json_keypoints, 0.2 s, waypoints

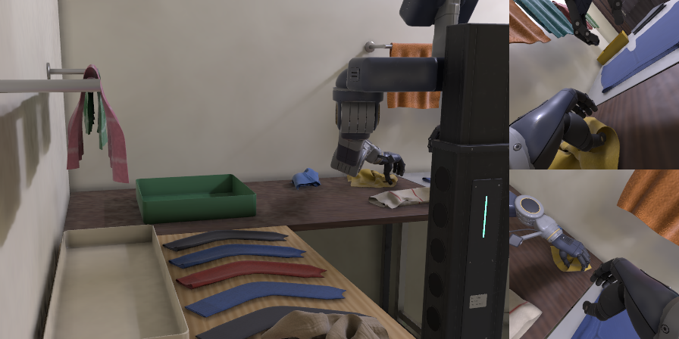R 542 -330 142, 9 26 -96, 92 34 18, 40, tips 15 19 124, 21 74 126, 4 74 126, -13 75 122, -28 77 109. L 651 -222 30, 28 -38 -88, -30 83 -46, 44, tips 15 -17 125, 21 -77 125, 4 -77 125, -13 -77 121, -27 -78 109. Base. Camera -1263 833 468, 95 -25 -19, -25 -97 0
{"right": {"points": [530.8, -361.3, 257.9, 513.8, -340.7, 137.1, 569.4, -320.1, 147.8], "thumb": [14.8, 19.1, 124.4], "index": [21.1, 74.4, 125.6], "middle": [4.0, 74.1, 125.6], "ring": [-12.7, 75.2, 122.0], "little": [-27.7, 76.9, 108.9]}, "left": {"points": [617.1, -175.9, 135.2, 641.5, -195.3, 14.9, 660.9, -248.7, 44.6], "thumb": [15.1, -17.4, 124.6], "index": [20.7, -76.5, 125.1], "middle": [3.8, -76.6, 125.1], "ring": [-12.9, -76.9, 121.2], "little": [-27.5, -78.4, 109.0]}, "base": [0.0, 0.0, 0.000]}

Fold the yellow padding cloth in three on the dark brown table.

{"right": {"points": [530.6, -361.4, 257.9, 513.6, -340.9, 137.1, 569.2, -320.3, 147.8], "thumb": [14.8, 18.9, 124.4], "index": [21.1, 74.5, 125.5], "middle": [4.0, 74.2, 125.6], "ring": [-12.7, 75.3, 122.0], "little": [-28.0, 77.1, 108.9]}, "left": {"points": [623.8, -177.9, 135.1, 648.4, -197.2, 14.9, 667.8, -250.8, 44.7], "thumb": [15.3, -16.8, 124.6], "middle": [3.9, -75.9, 125.1], "ring": [-12.9, -77.0, 121.2], "little": [-27.4, -78.6, 109.0]}, "base": [-0.1, -0.1, 0.000]}
